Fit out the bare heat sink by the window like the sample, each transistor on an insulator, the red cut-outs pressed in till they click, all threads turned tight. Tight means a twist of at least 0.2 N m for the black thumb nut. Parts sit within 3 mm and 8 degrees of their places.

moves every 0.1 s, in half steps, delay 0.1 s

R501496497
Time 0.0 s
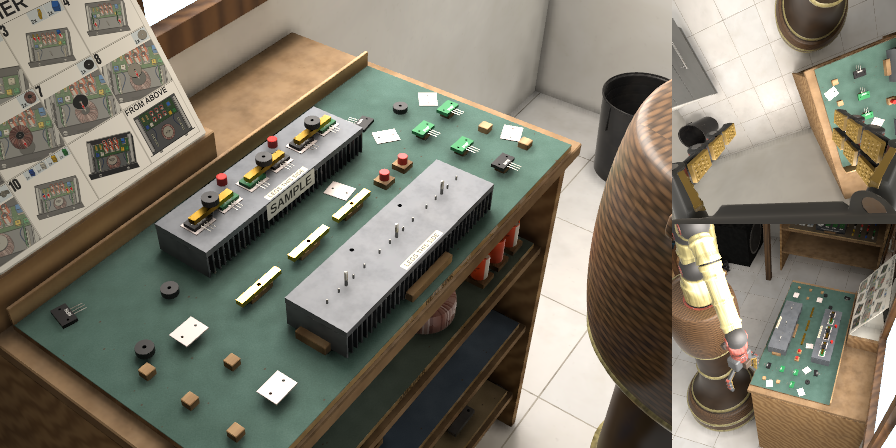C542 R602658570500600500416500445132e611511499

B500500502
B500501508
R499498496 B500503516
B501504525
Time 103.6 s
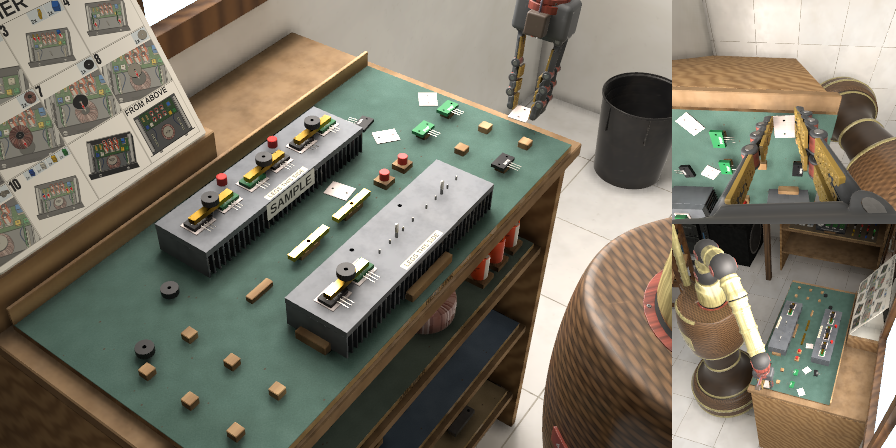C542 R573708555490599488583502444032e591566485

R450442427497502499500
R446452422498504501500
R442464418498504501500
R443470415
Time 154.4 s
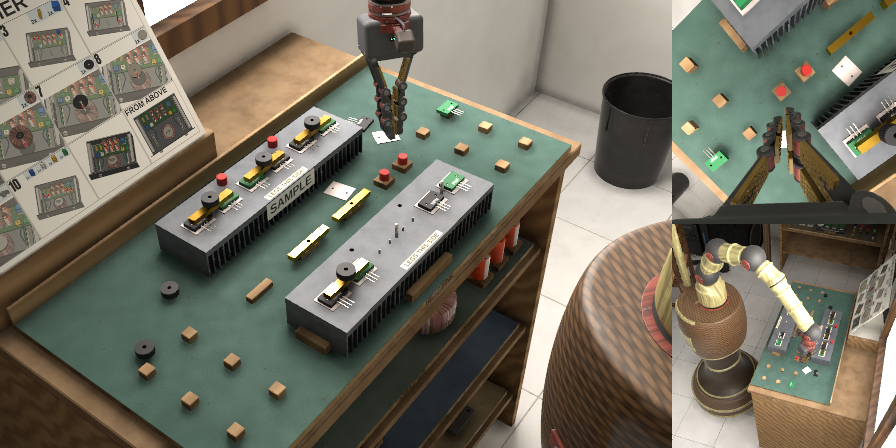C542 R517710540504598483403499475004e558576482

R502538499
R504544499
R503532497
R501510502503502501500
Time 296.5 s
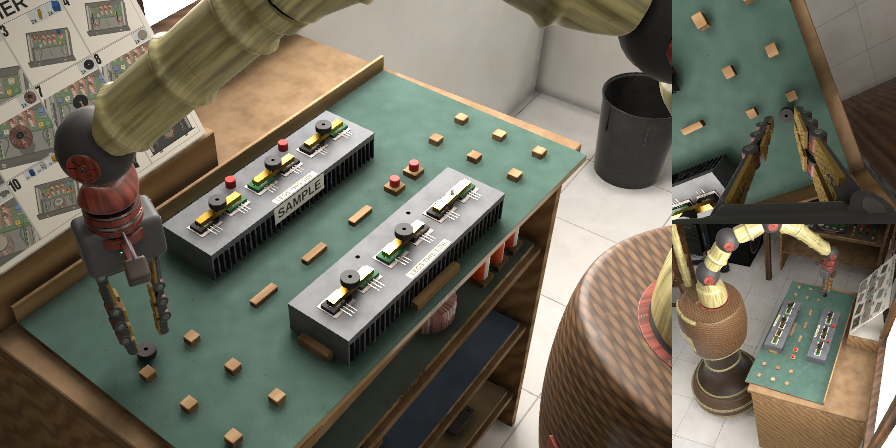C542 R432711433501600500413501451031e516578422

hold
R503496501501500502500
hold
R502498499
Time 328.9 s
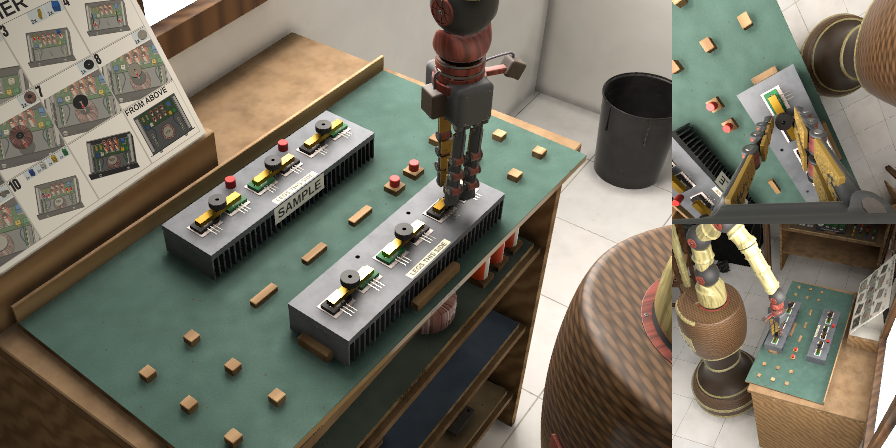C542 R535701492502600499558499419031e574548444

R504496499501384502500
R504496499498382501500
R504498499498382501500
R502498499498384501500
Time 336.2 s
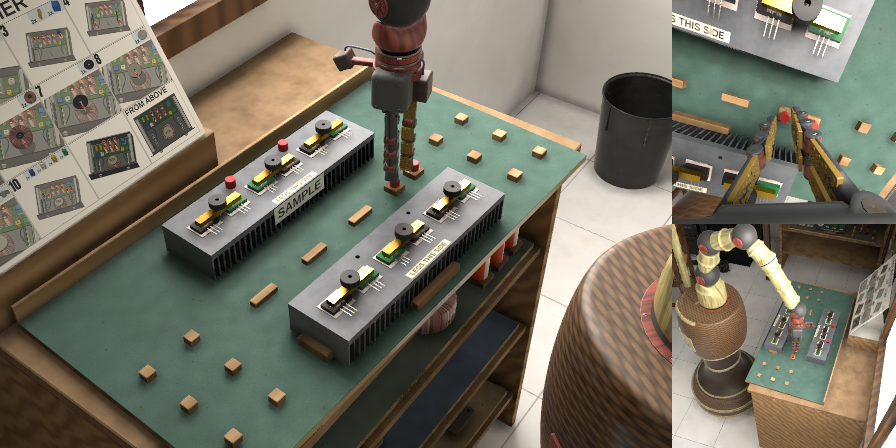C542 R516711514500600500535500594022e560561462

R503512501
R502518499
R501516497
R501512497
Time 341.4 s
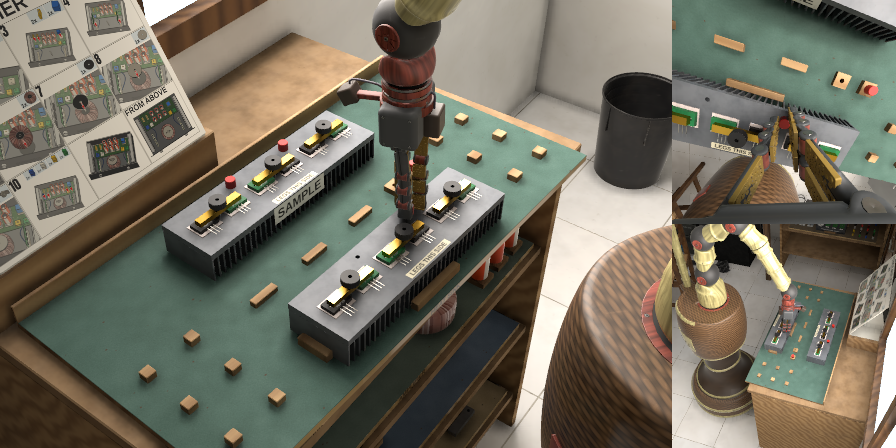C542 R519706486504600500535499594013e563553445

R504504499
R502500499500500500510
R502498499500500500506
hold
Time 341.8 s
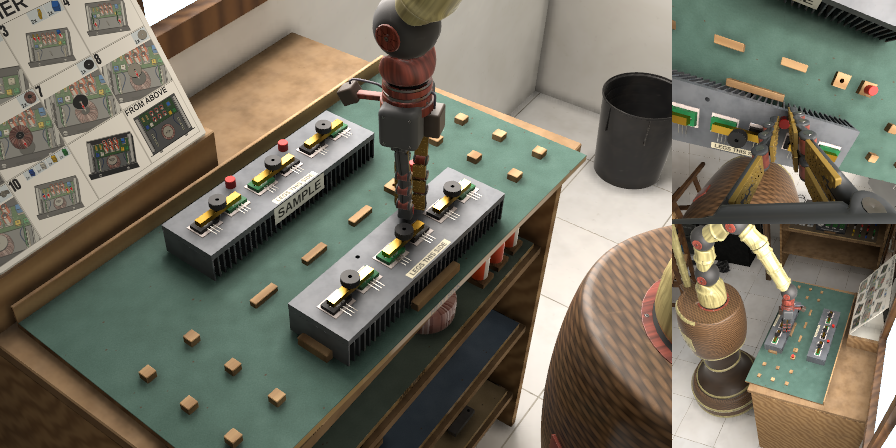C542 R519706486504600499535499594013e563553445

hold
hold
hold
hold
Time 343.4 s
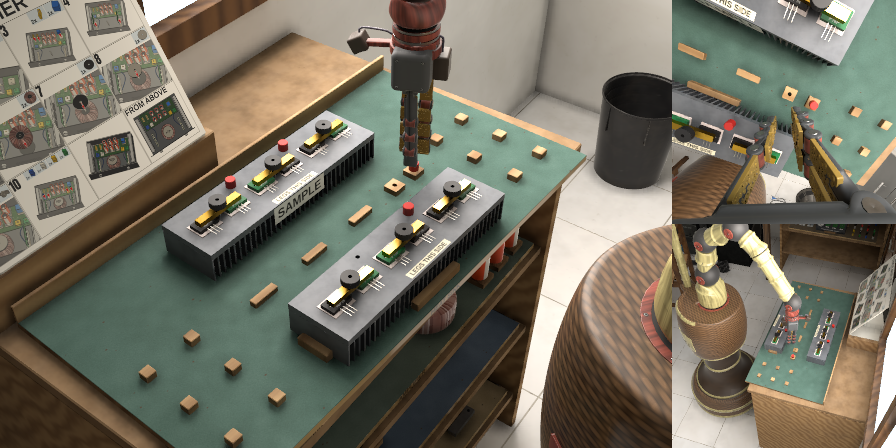C542 R523702517501600499522501598022e566555458

R512544562503490501500
R508542536
R506530515
R503516501
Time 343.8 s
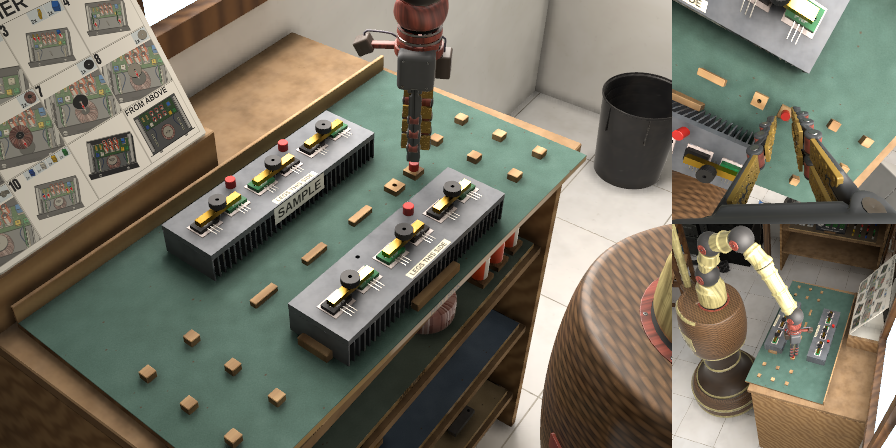C542 R524710524500600499518500598022e564562466

hold
hold
hold
R502502499
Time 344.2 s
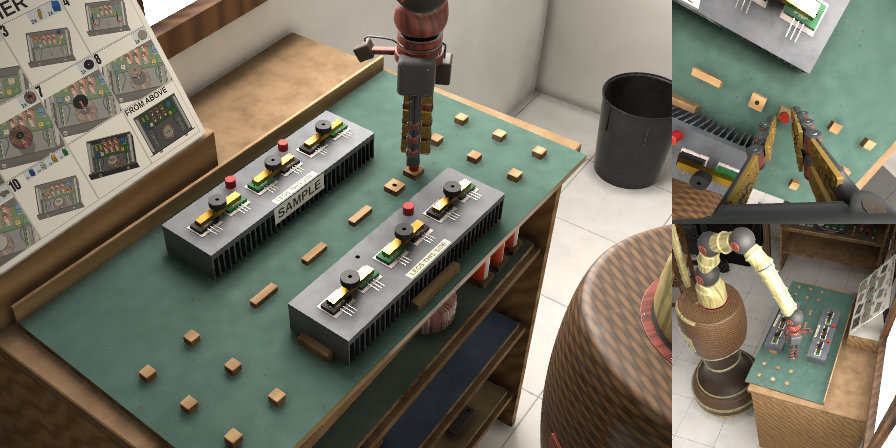C542 R524711524500600500518500598022e564562466

R502508499
R502516499
R502518499
R502514499
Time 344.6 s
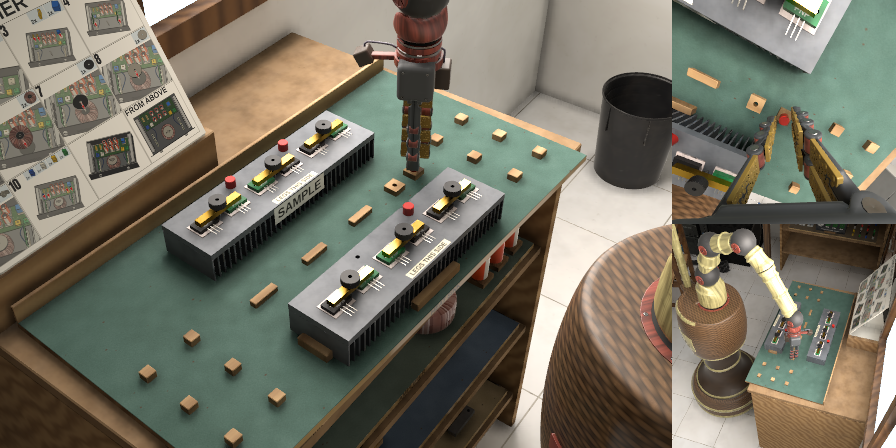C542 R524714524500600500518500598022e563564468

R504508499
R504502499
hold
hold
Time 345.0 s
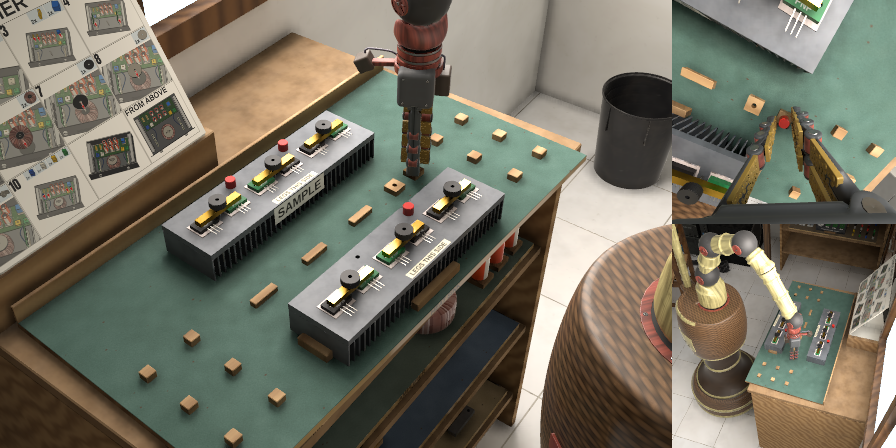C542 R524715524500600500518500598022e562565469

R502496499500500500478
hold
hold
hold
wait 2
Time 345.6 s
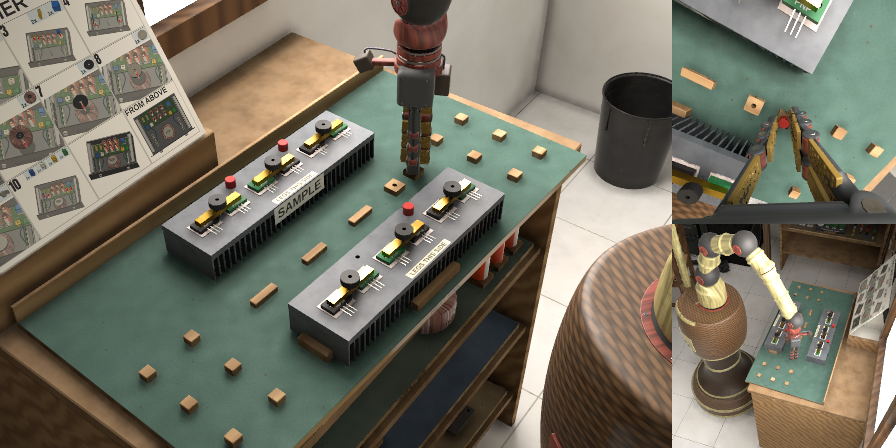C542 R524715524500600500518500598014e562565469

hold
hold
hold
hold
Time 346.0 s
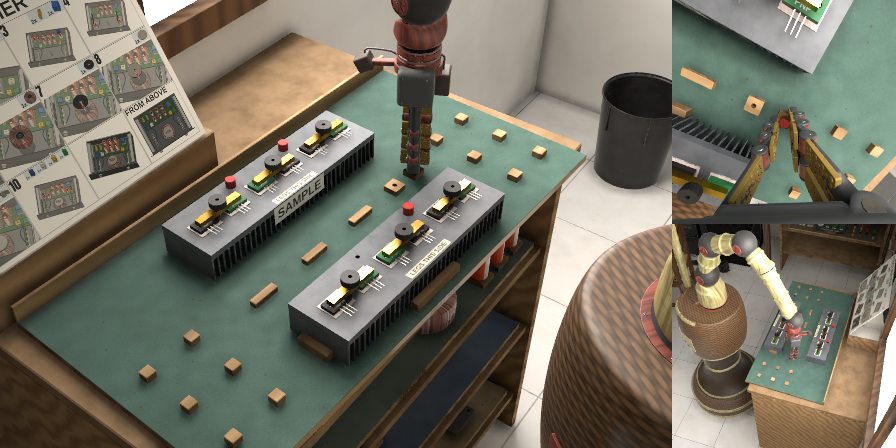C542 R524715524500600500518500598013e562565469

hold
hold
R501482497
R499466492
R491450471
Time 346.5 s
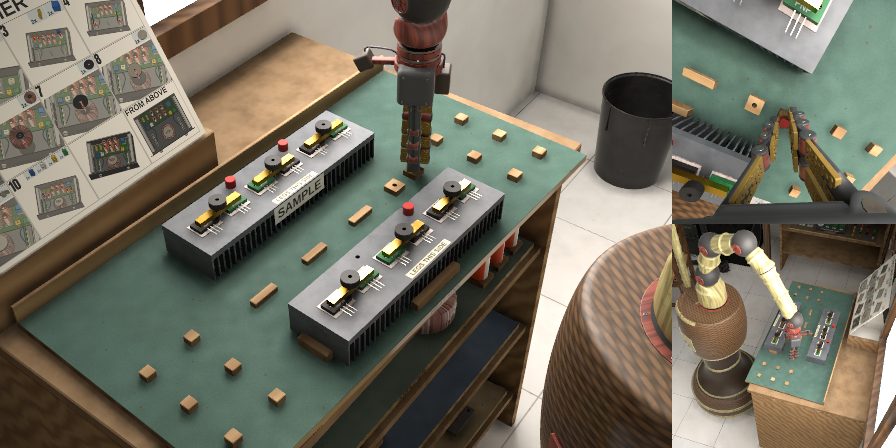C542 R524713524500600500518500598013e563563467

R482446445
R470450419
R463458405
R460468398
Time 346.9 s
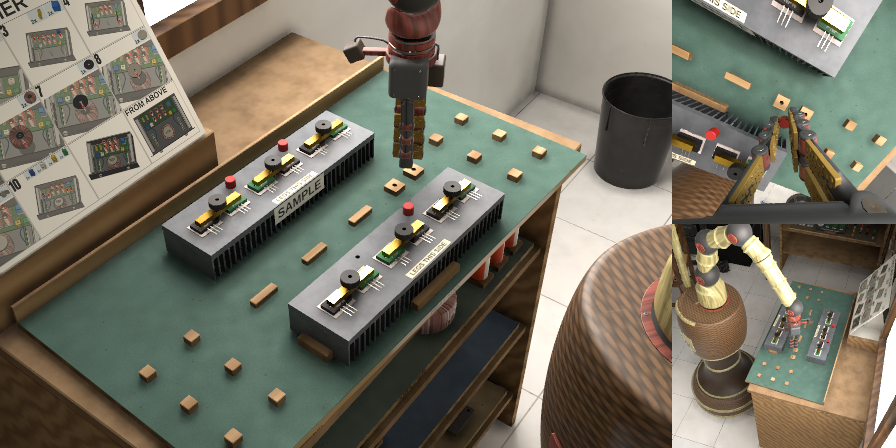C542 R518703509501600501518499598013e564556455

R462474397
R461480395
R461484395
R460490393
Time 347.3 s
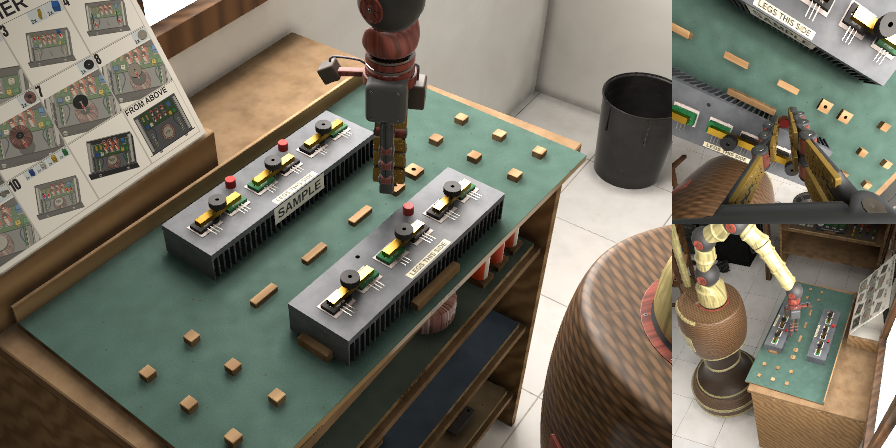C542 R509699486501600501518499598013e563551443

R460494393
R464500403
R470508417
R480514443
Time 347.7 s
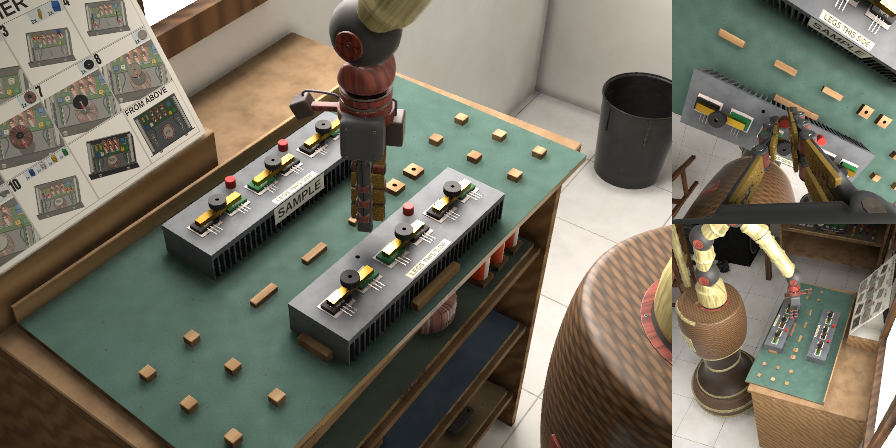C542 R502699469501600501518499598013e561550435

R489516466
R496510484
hold
hold
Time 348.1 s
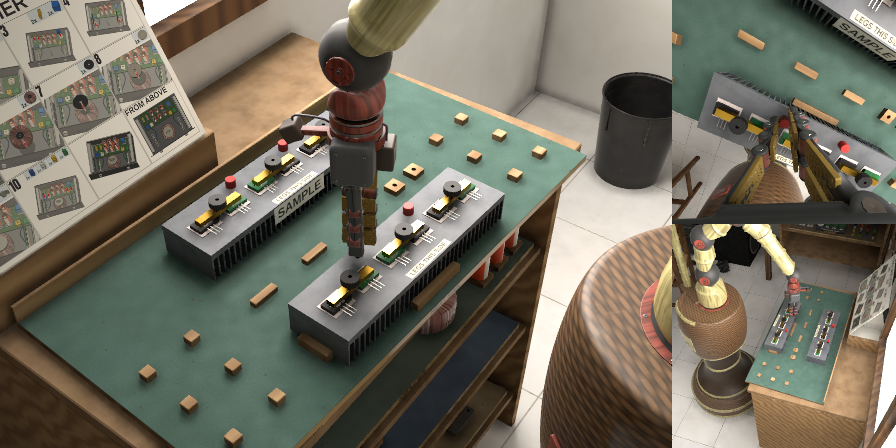C542 R500702464500600500518500598013e559551434

R502496499
hold
R502498499
R502502499
R502504499
R502506499
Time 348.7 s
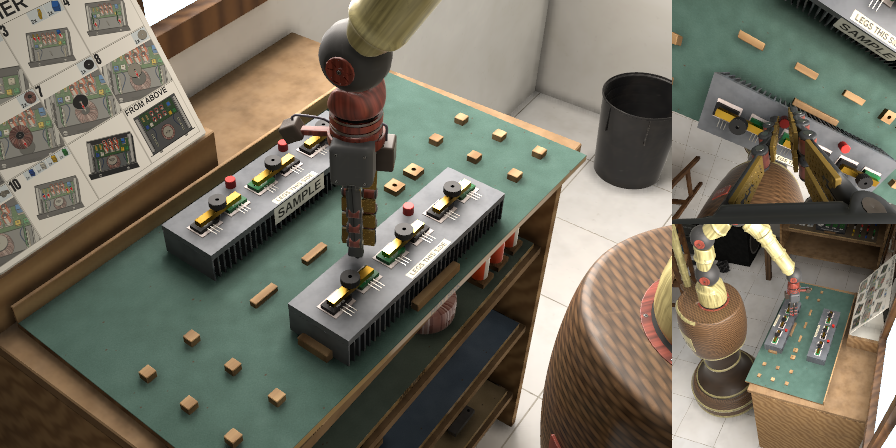C542 R500703464500600500518500598013e558551434

R504506499
R504508499
R504510499
R504512499
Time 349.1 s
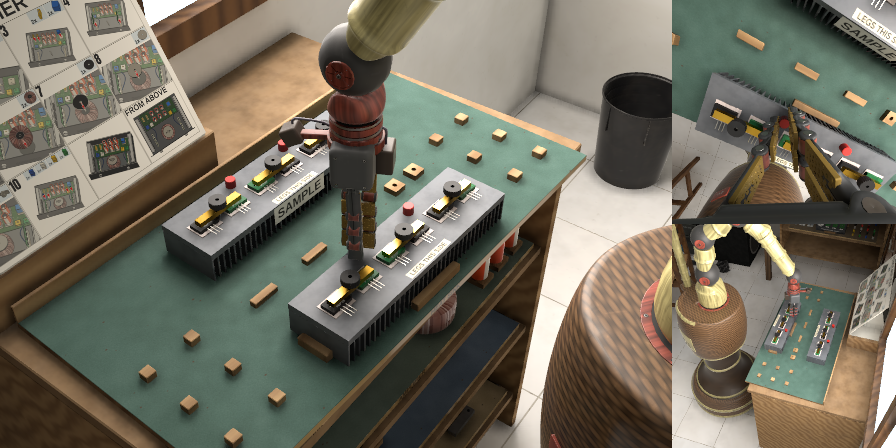C542 R500704464500600500518500598013e557552435

R504514499
R504516499
R504516499
hold
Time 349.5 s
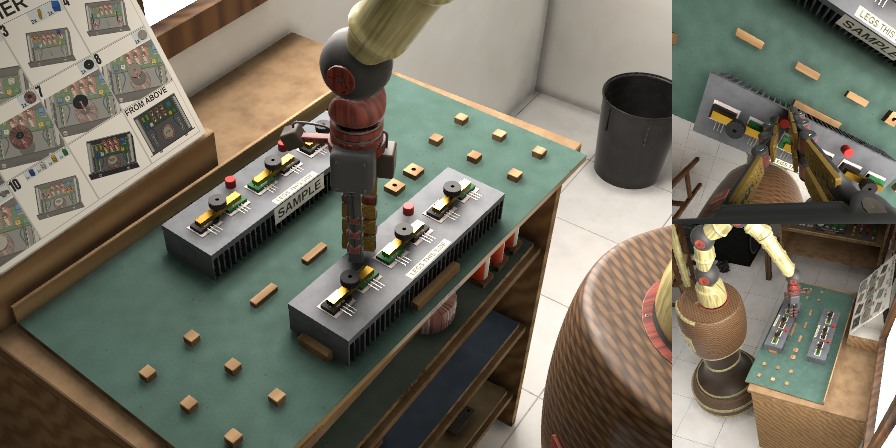C542 R500705464500600500518500598013e556553435

hold
R504504499
R502500499500500500510
R502498499500500500507
hold
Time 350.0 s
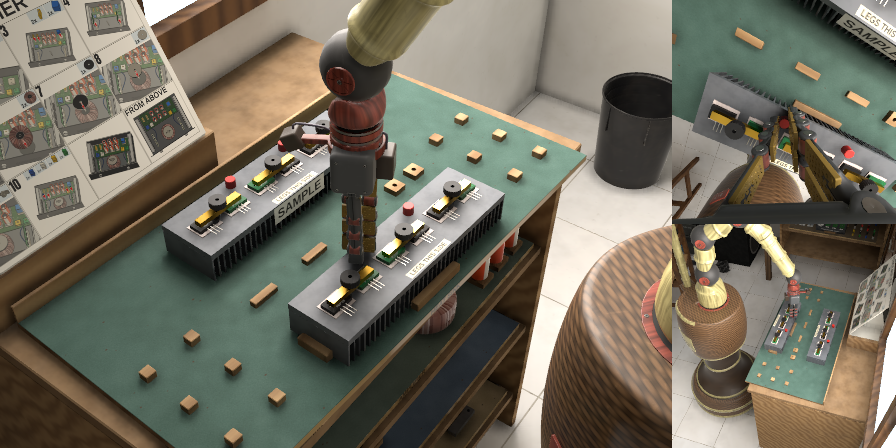C542 R500705464501600500518500598013e556553435

hold
hold
hold
hold
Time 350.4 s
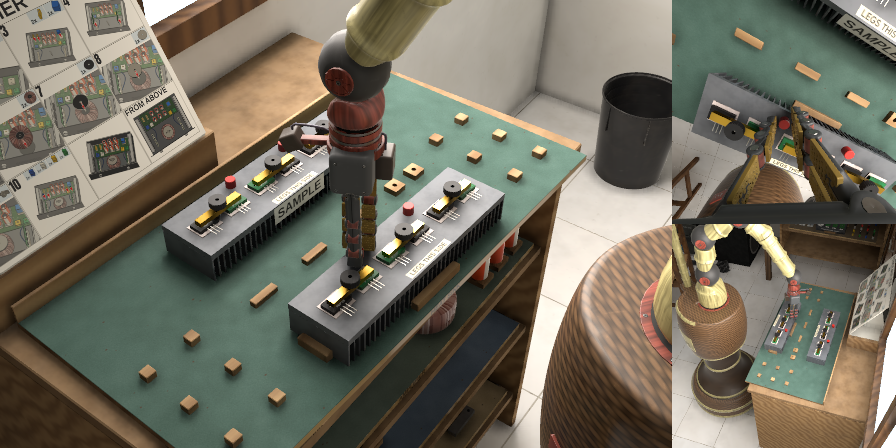C542 R500705464500600500518500598020e556553435

hold
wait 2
R502482499
R502466499
R502460499
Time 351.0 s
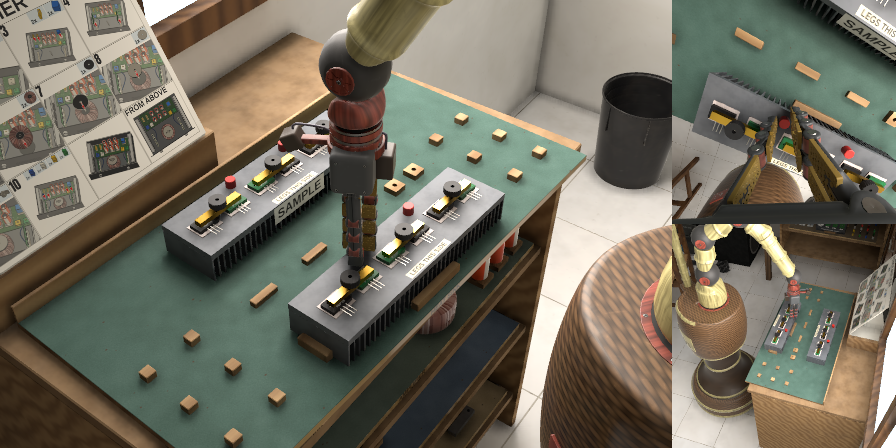C542 R500704464500600500518500598020e558551434

R506462498500500500540
R502452499500500500540
R500436500500500500540
R501422497500500500540
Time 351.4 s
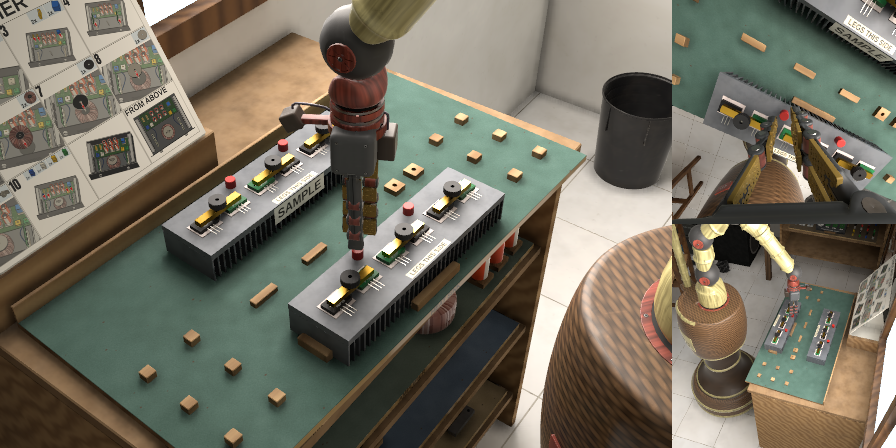C542 R500695464500600500518500598020e564547431

R503416497500500500540
R504418499500500500540
R502430499500500500540
R500454500500500500540
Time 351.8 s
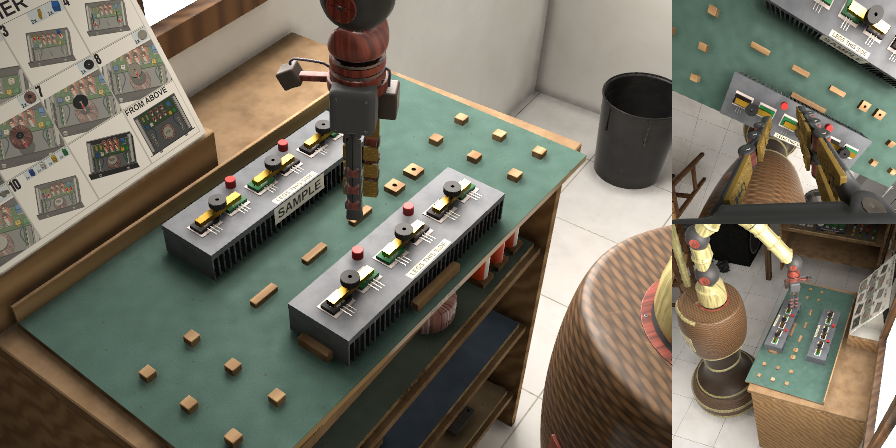C542 R501679464500600500519500598046e573542426

R500476500499500498540
R502490499499500498540
R502496499500500500540
R504498499500500500540
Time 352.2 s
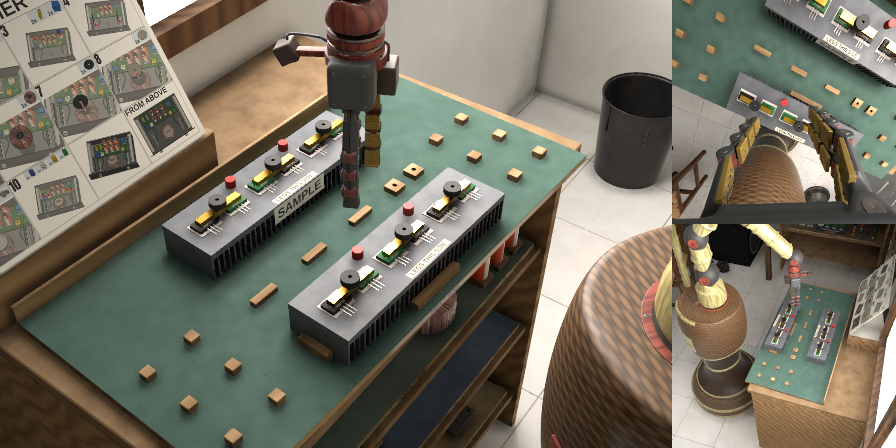C542 R500675464500600500519500598081e574541426

R504498499500500500540
R504496499500500500537
hold
hold
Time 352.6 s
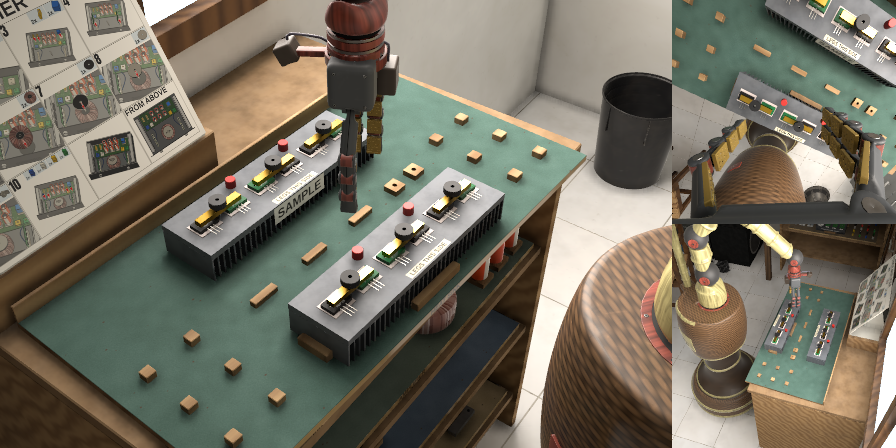C542 R500675464500600500519500598121e574541426

hold
hold
hold
hold
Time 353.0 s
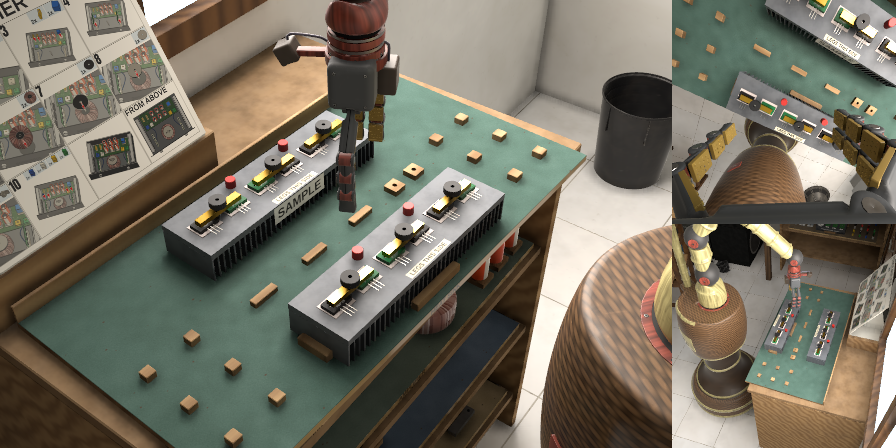C542 R500675464500600500519500598132e574541426

hold
hold
hold
hold
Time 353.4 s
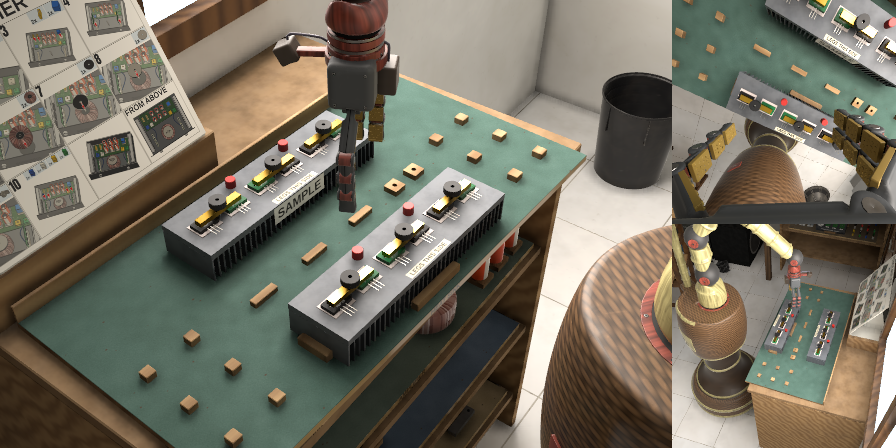C542 R500675464500600500519500598132e574541426

hold
hold
hold
hold
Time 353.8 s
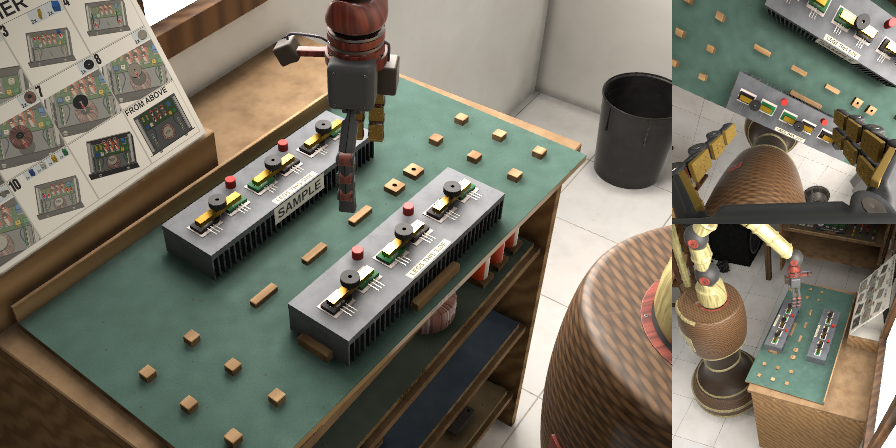C542 R500675464500600500519500598132e574541426

done
